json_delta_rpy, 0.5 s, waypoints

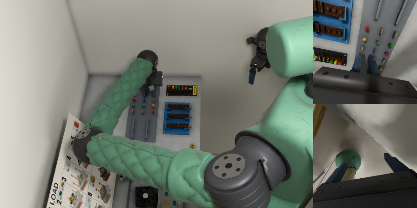R 424 -465 978, 1 1 -100, 1 -100 -1, 110. L 748 -120 911, 0 0 -100, 78 62 0, 18. Base. Camera -105 630 2359, 44 -40 -80, -73 -68 -6

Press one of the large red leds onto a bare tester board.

{"right": {"rotation": {"roll": 0.1, "pitch": 0.0, "yaw": 0.0}}, "left": {"position": {"x": 104.8, "y": -17.7, "z": -9.9}, "rotation": {"roll": -0.1, "pitch": -0.4, "yaw": 0.1}}}
